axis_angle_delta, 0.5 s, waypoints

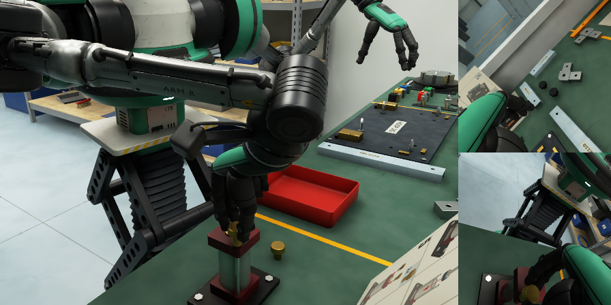R 461 -159 145, 1 1 -100, -96 27 0, 18, tips 14 30 124, 24 62 125, 7 63 126, -10 42 56, -22 42 51. L 316 447 258, 1 0 -100, -100 0 -1, 96, tips 15 12 123, 21 -106 124, 4 -106 125, -12 -107 122, -28 -104 102. Base. Camera 777 -443 435, -69 60 -40, 66 75 -2

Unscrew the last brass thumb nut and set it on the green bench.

right position: 0.0 0.0 0.1; rotation: -0.01 0.00 1.00 41.3; gripper: 0.3; thumb: 0.1 1.1 -0.3; index: -0.1 -0.5 -0.1; middle: 0.0 -0.7 -0.2; ring: 0.0 0.0 0.0; little: 0.0 0.0 0.0
left position: -0.1 -0.1 0.0
base: 0.0 0.0 0.0
